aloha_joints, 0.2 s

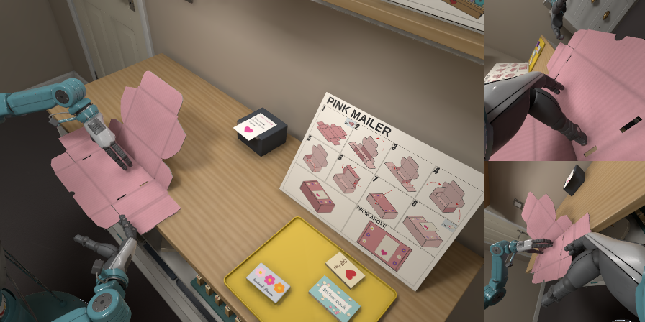R joints -13 15 24 114 99 -76 28, 349 -211 876, -7 100 3, 93 7 -35, 96, tips 15 -12 123, 22 105 124, 4 106 126. L joints 55 22 -50 94 63 -71 -44, 515 29 843, 24 -1 -97, 0 100 -1, 96, tips 15 12 123, 22 -106 124, 4 -107 126. Torso joints 264. Base. Camera 240 -815 1630, 49 51 -71, 72 -69 0
[0.952, 0.378, -0.880, 1.640, 1.098, -1.232, -0.774, 1.00, 0.015, 0.012, 0.123, 0.022, -0.106, 0.124, 0.004, -0.107, 0.126, -0.230, 0.256, 0.422, 1.984, 1.723, -1.324, 0.487, 1.00, 0.015, -0.012, 0.123, 0.022, 0.105, 0.124, 0.004, 0.106, 0.126, 0.264, 0.000, 0.000, 0.000]

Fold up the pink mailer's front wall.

[0.959, 0.354, -0.890, 1.563, 1.126, -1.246, -0.798, 1.00, 0.016, 0.012, 0.123, 0.022, -0.105, 0.124, 0.004, -0.107, 0.126, -0.426, 0.160, 0.386, 2.036, 1.718, -1.106, 0.261, 1.00, 0.015, -0.012, 0.123, 0.022, 0.105, 0.124, 0.004, 0.106, 0.126, 0.264, 0.000, 0.000, 0.000]
